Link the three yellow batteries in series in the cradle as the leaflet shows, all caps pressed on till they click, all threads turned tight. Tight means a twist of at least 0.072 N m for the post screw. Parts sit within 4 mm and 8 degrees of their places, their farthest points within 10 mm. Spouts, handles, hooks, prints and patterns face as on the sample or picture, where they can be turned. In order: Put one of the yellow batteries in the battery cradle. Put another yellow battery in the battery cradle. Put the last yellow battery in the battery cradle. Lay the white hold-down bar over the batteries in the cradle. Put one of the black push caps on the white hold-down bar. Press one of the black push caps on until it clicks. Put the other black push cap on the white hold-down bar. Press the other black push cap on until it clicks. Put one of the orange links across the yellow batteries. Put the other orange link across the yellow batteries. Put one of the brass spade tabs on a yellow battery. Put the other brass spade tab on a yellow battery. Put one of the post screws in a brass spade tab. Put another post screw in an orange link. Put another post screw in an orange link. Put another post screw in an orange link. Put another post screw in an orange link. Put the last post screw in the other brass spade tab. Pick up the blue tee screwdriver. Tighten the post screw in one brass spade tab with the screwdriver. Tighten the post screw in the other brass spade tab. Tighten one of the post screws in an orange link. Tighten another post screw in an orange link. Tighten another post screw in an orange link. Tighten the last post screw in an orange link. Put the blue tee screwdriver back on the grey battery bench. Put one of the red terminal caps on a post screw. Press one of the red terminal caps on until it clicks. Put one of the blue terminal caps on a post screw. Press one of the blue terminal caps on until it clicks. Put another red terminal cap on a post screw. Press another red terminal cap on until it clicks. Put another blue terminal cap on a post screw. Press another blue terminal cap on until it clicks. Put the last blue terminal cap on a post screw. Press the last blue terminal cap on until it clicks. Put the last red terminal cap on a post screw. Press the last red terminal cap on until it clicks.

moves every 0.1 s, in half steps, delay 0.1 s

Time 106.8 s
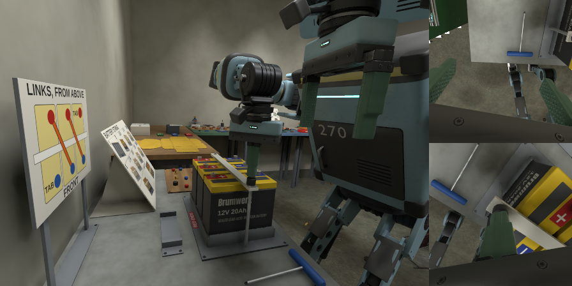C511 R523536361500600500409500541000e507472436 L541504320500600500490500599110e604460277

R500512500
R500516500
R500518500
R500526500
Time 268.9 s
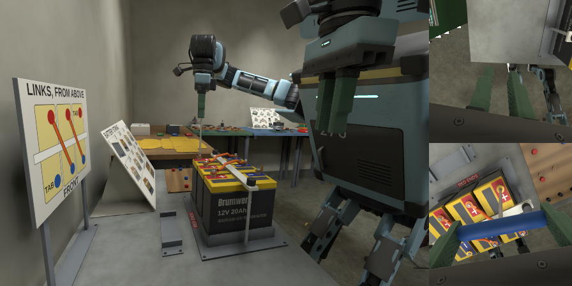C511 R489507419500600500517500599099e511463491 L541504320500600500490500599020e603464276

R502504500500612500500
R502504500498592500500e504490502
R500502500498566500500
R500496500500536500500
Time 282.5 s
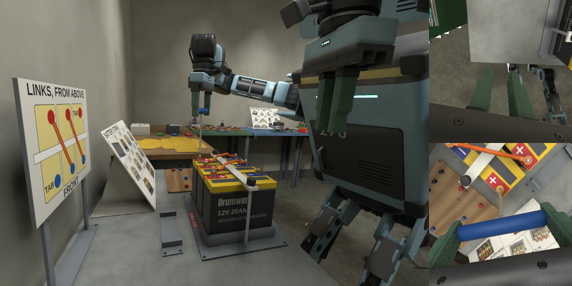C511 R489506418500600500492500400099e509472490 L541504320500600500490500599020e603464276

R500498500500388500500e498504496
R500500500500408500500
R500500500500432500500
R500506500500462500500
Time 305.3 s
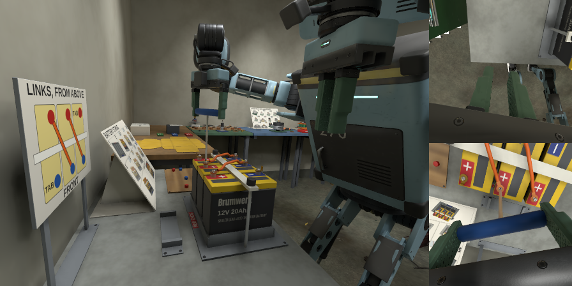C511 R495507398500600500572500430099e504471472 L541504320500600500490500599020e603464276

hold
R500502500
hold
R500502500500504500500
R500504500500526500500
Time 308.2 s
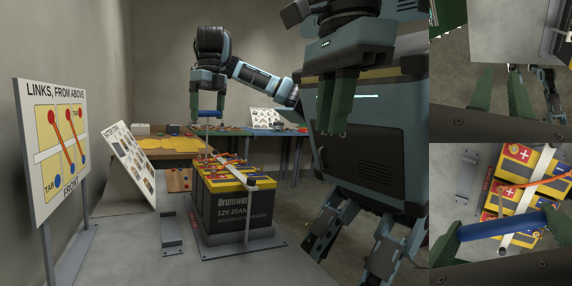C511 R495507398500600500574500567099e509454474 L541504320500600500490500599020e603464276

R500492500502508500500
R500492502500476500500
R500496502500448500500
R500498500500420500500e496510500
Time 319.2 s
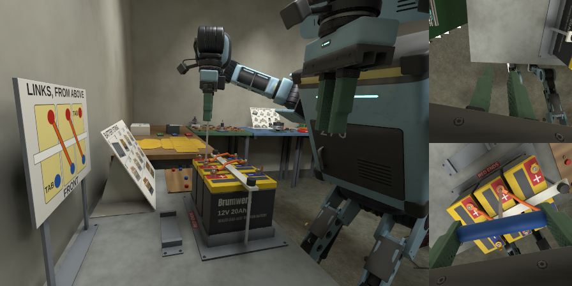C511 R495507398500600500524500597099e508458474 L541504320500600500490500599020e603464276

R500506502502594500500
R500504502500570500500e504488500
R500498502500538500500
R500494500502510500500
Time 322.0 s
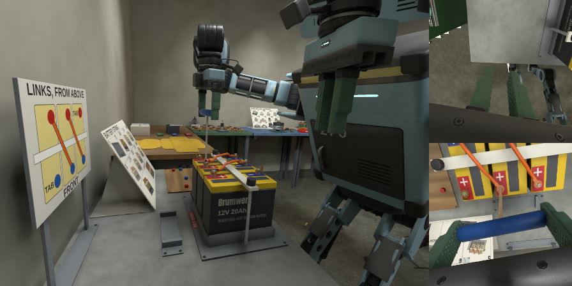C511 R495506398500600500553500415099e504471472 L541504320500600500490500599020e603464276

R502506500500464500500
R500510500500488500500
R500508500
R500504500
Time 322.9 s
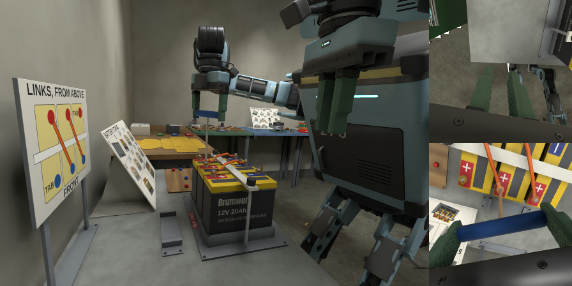C511 R495507398500600500562500422099e504472472 L541504320500600500490500599020e603464276

R498504500500606500500
R498504500500614500500e504490504
R500504500500616500500
R500504500500618500500e504488506
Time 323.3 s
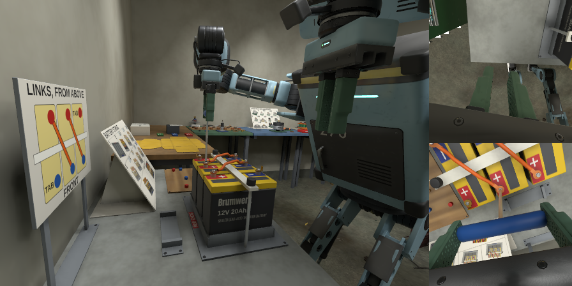C511 R495507398500600500490500401099e505470473 L541504320500600500490500599020e603464276

R498504500500618500500
R498504500500618500500
R498504500500618500500e504486504
R498504500500618500500
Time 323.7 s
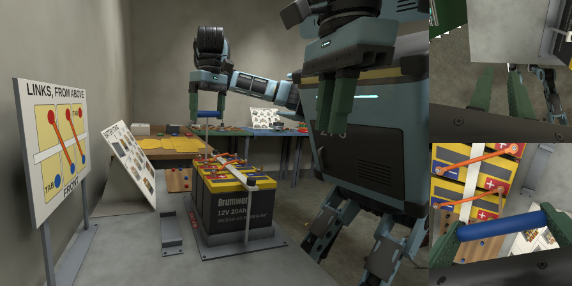C511 R495507398500600500417500444099e505467473 L541504320500600500490500599020e603464276

R500506500500618502500
R500506500500618502500e504488504
R498506500500618500500
R498506500500618500500
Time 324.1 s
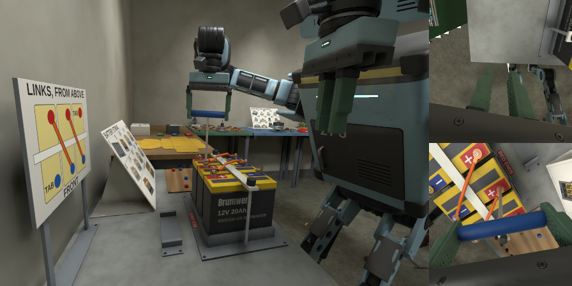C511 R495507398500600500404500528099e506464473 L541504320500600500490500599020e603464276

R498506500500616500500e504488504
R498506502500618502500
R500506502500618502500
R500506500500618500500e506484504
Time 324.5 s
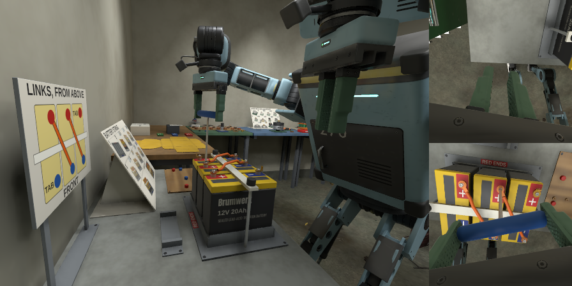C511 R495507398500600500460500592099e507462474 L541504320499600500490500599020e603464276

R498506500500616500500
R500506500502616500500
R500506502502614500500e506484502
R500506502500594500500
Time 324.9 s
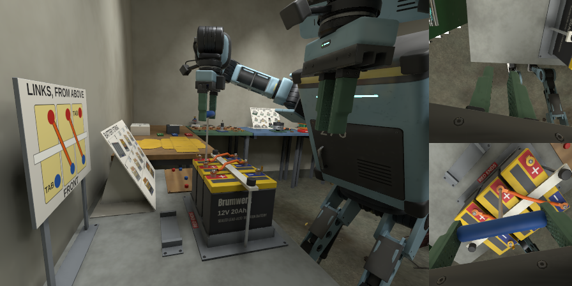C511 R495507398500600500545500590099e508458474 L541504320500600500490500599020e603464276

R500504502500570500500
R500498500502538500500
R500494500502510500500
R500492500500478500500
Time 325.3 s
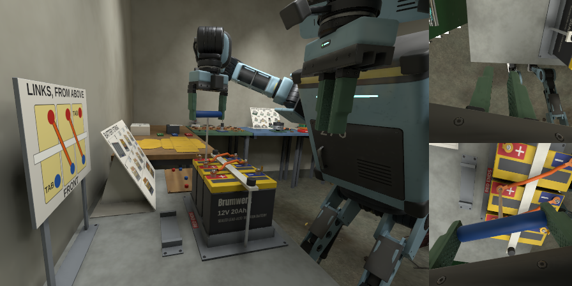C511 R495507398500600500577500563099e508457474 L541504320500600500490500599020e603464276

R500494502500448500500
R500500502500418500500e498506500
R498500498500398500500
R498498498500388500500
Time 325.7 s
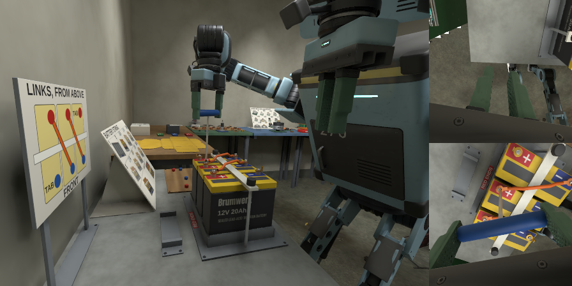C511 R495506399500600500540500592099e508459474 L541504320500600500490500599020e603464276

R500500500500386500500e494516498
R500500500500384500500
R500500500500384500500e496512498
R500500500500384500500
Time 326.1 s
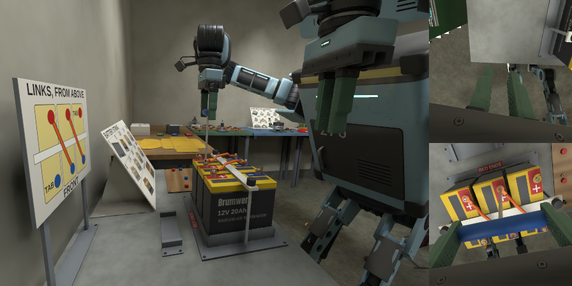C511 R495506398500600500456500590099e507462474 L541504320500600500490500599020e603464276

R500500500500384500500
R500500500500384500500e496512498
R500500498500384500500
R500498498500384500500
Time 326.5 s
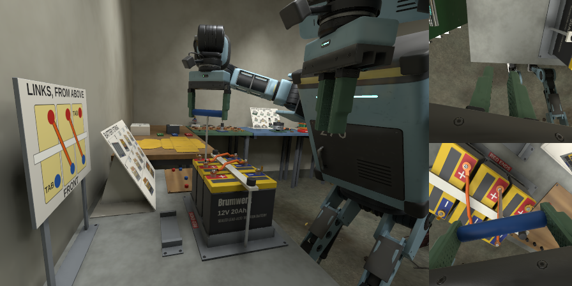C511 R495506398499600500403500523099e506465473 L541504320500600500490500599020e603464276

R500500500502386500500e498510500
R500500500500384500500
R502498500500384500500e498506498
R500498500500386500500
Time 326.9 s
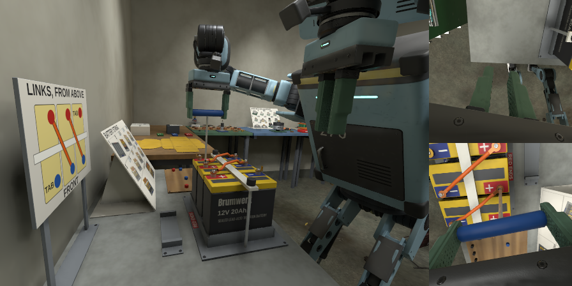C511 R495506398500600500420500440099e505468473 L541504320500600500490500599020e603464276

R500500500500384500500
R500504500500384500500e498512500
R500500500500386500500
R502498500500384500500
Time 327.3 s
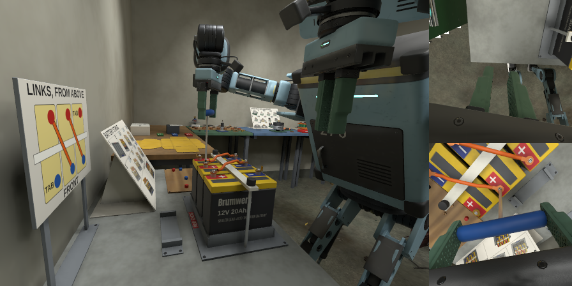C511 R495507398500600500494500400099e505470472 L541505320500600500490500599020e603464276

R502498500500388500500e498506498
R500500500500408500500
R500502500500432500500
R500508500500464500500
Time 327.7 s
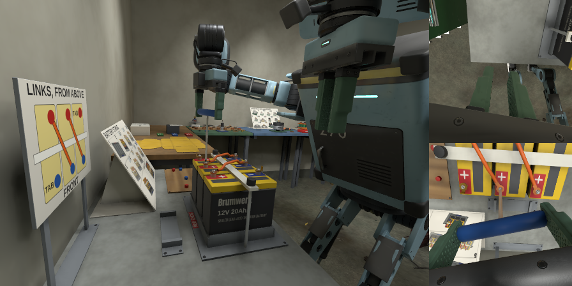C511 R495506398500600500564500423099e504472472 L541504320500600500490500599020e603464276

R500510500
hold
R500504500500500500500
hold
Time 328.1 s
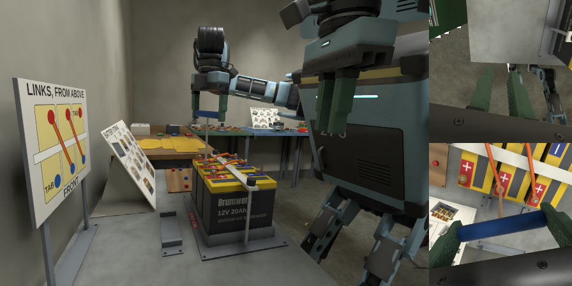C511 R495507398500600500572500431099e504473472 L541504320500600500490500599020e603464276

hold
R500504500500526500500
R500504500500556500500
R500506500500584500500e502490504
R500506500500604500500
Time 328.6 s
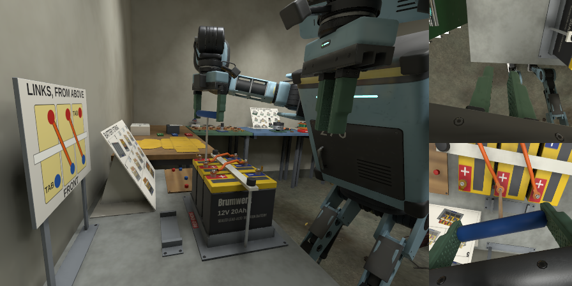C511 R495507398500600500550500414099e504472472 L541504320500600500490500599020e603464276

R498506500500616500500
R498506498500618500500e500494502
R498506500500618500500
R500506500498618500500e504488504 Le500500500
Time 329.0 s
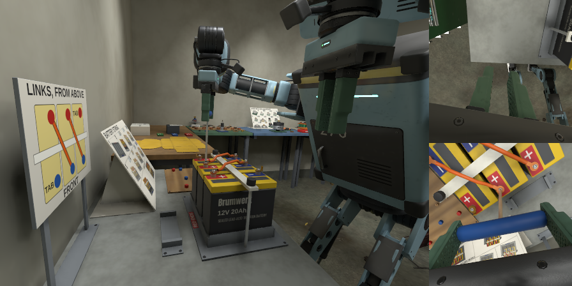C511 R495507398500600500468500405099e505470472 L541504320499600500490500599020e603463276

R500506500498618500500
R498506500500618500500e502490500
R498506498500618500500
R498506500500612500500e504486504
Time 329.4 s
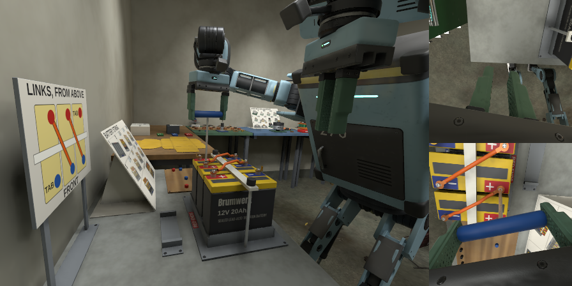C511 R495507398500600500407500463099e505467473 L541504320499600500490500599020e603463276

R498506500500586500500
R498506500500558500500
R500500500500498500500
hold
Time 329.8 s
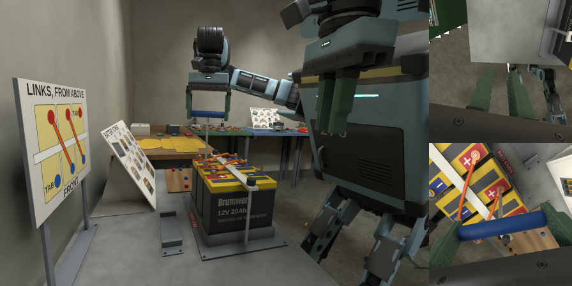C511 R495507398500600500401500515099e505466473 L541504320500600500490500599020e603463276

hold
hold
hold
R498504500500526500500
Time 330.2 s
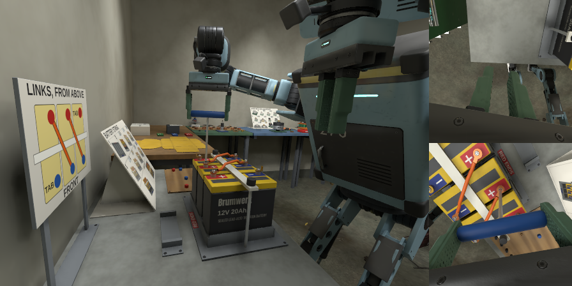C511 R495507398500600500400500506099e505466473 L541504320500600500490500599020e603463276

R498506498500550500500
R500506498500558500500e502492500
R500506500500554500500
R498506500498534500500
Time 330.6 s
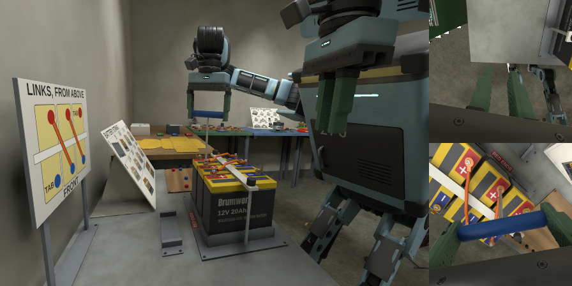C511 R495507398500600500409500542099e506465473 L541504320499600500490500599020e603463276

hold
R498506498500504500500
R500506498
hold
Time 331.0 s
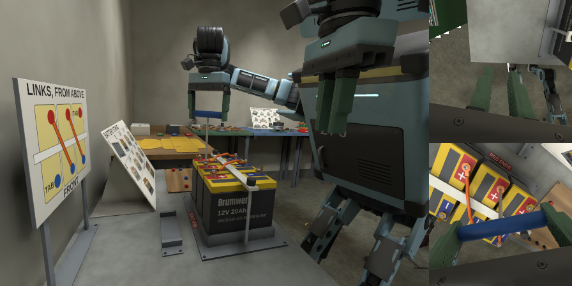C511 R495507398500600501412500547099e506465473 L541504320500600500490500599020e603463276

hold
R498504500498500500500
R498500500498494500500
R498490498500470500500
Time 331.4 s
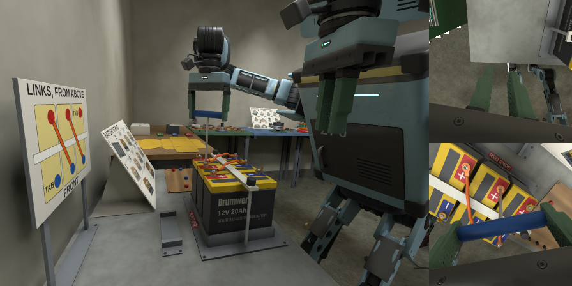C511 R495507398500600500411500545099e506465473 L541504320500600500490500599020e603463276

R500480498500444500500
R500470498500418502500e502490496
R500466496500400500500e501492490
R503470486500390500500e499494482
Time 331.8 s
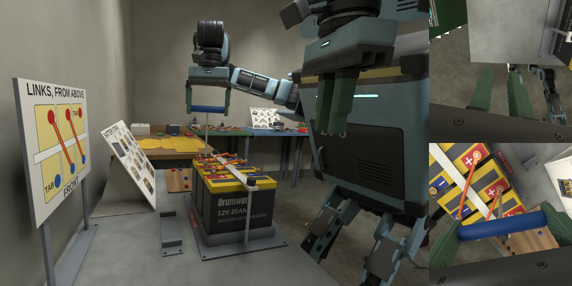C511 R495502398500600500401500489099e506464472 L541504320500600500490500599020e603464276

R506482476500388500500e498498476
R508492468500390500500e496504470
R513496461500390500500e495510460
R513498459500390500500e497506460
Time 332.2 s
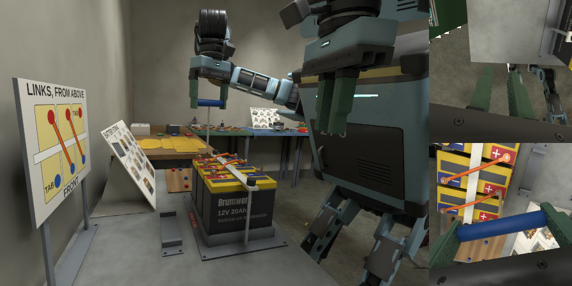C511 R496499391500600500442500418099e505465465 L541504320500600500490500599020e603463276

R513500459500390500500e499502460
R511498459500390500500e502490462
R513502461500390500500e502494462
R510504463498390500500e502500468
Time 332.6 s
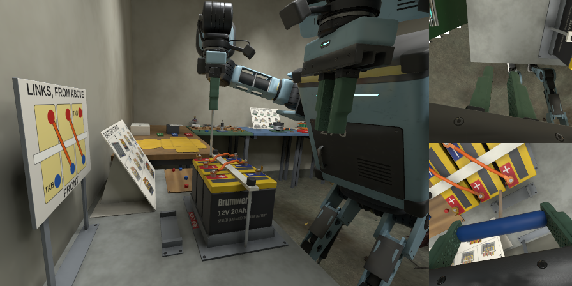C511 R499499382500600500522500402099e505464456 L541504320500600500490500599020e603463276

R510510469498396500500e500508470
R505508480500420500500
R505508490500446500500
R502508496500472500500
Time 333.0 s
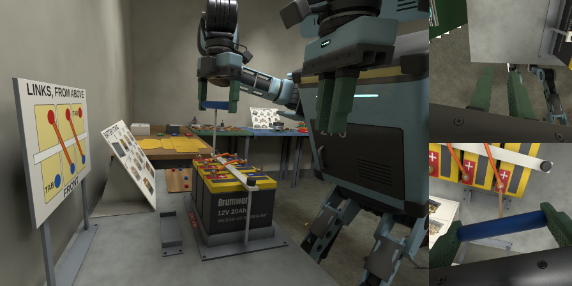C511 R501501377500600500574500433099e505466452 L541504320500600500490500599020e603463276

R500502500
R500500500500498500500
hold
hold
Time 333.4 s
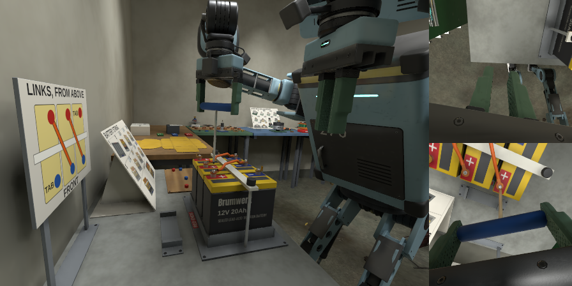C511 R501501377500600500577500436099e505466451 L541504320500600500490500599020e603463276

R500508502
R500516504
R500518502
R500516500
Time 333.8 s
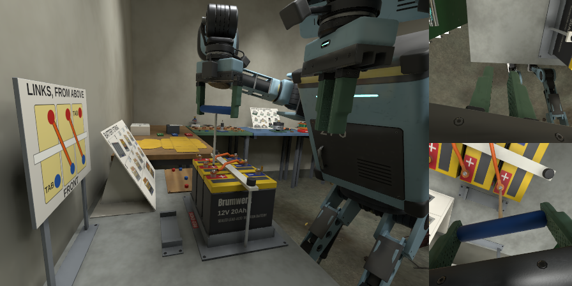C511 R501504378500600500577500436099e505468452 L541504320500600500490500599020e603463276

R500514500
R500512500500504500500
R500508500500526500500
R500504500500552500500e500496504
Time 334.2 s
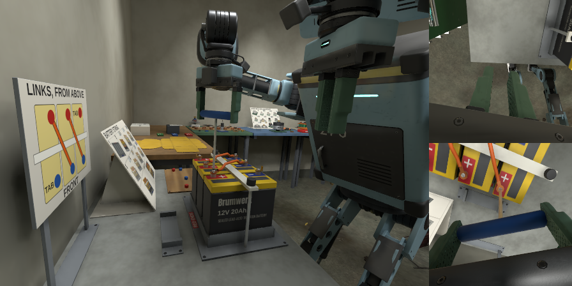C511 R501506378500600500571500430099e504469452 L541504320500600500490500599020e603463276

R500504500500580500500
R500504500500604500500e504488504
R500504498500614500500
R500502498500618500500
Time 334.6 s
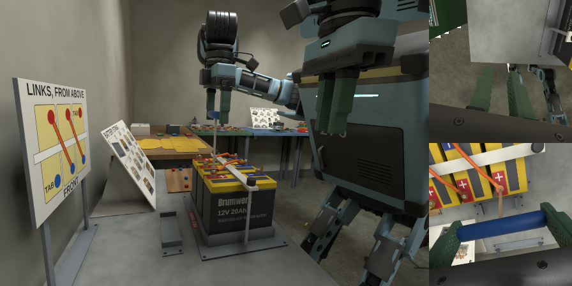C511 R501507378500600500508500400099e505467453 L541504320500600500490500599020e603463276

R500502498500616500500e502490500
R500502500500616500500
R500502500500616500500e504484502
R498502500500616500500
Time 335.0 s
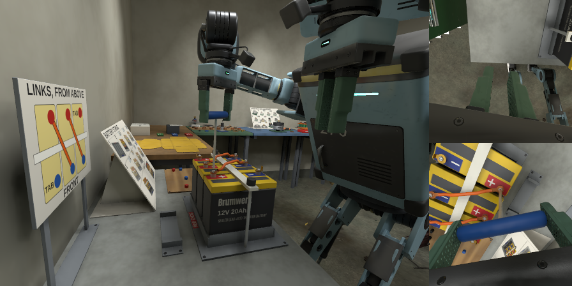C511 R501507377500600500428500430099e505464453 L541505320500600500490500599020e603463276

R498502500500616500500e504486502
R498502500500616500500
R500502500500616500500e504486504
R500502500500616502500
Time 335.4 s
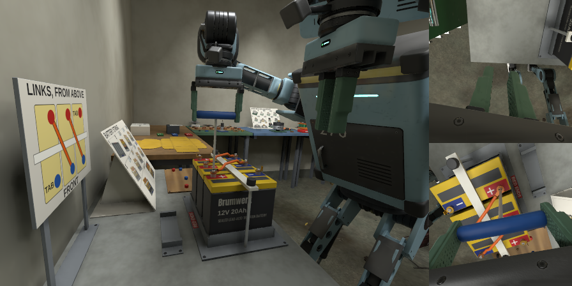C511 R501507377500600500401500511099e506461453 L541504320500600500490500599020e603463276

R500502500500616502500e506480502
R498502500500614500500
R498504500500616500500e506482502
R500504502500616500500
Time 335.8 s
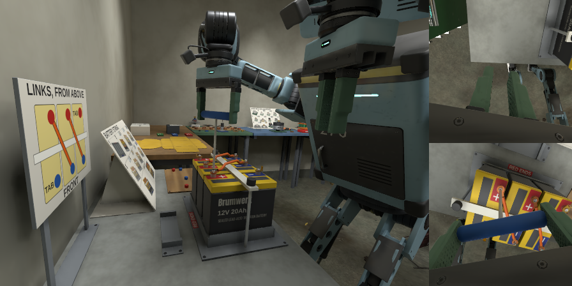C511 R500507378500600500444500583099e507457454 L541504320500600500490500599020e603463276

R500504502500616502500
R500504500500616500500e508480501
R500504500500616500500
R500504500500612500500
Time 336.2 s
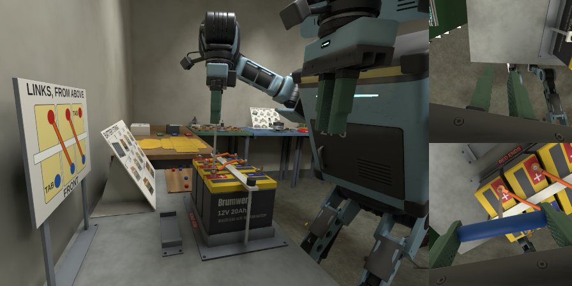C511 R501507378500600500529500596099e509453454 L541505320500600500490500599020e603464276

R500504500500592500500e508480499
R500502500500568500500
R500496500502536500500
R500490500502508500500
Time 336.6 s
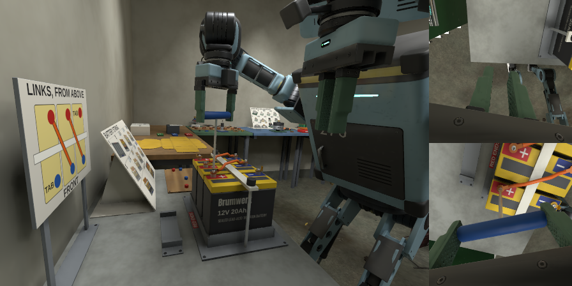C511 R501506378500600500573500569099e510450454 L541504320500600500490500599020e603463276

R500488500500476500500
R500494500500448500500
R500498500500418500500
R500500500500396500500e492520503
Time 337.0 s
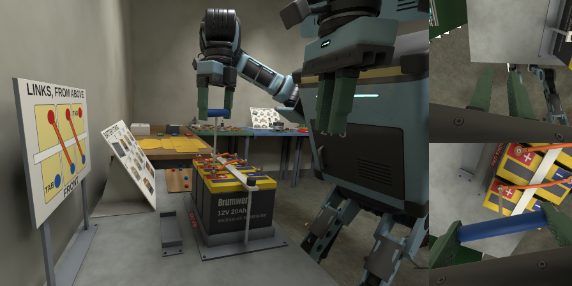C511 R501505378500600500543500590099e509452454 L541504320500600500490500599020e603463276

R500500500500386500500
R498500500500384500500e494516500
R498498498500386500500
R500500498500386500500
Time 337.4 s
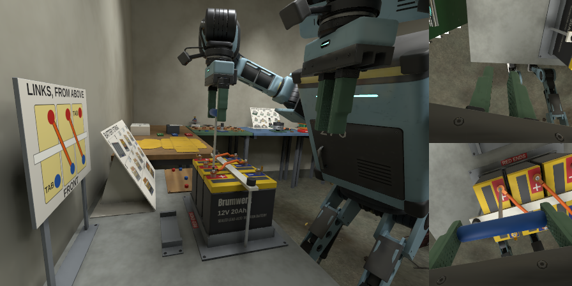C511 R500505378500600500459500591099e508456454 L541504320500600500490500599020e603464276

R500500498500386498500e494518500
R500500500500386498500
R500498500500384500500e496512498
R500502500500384500500
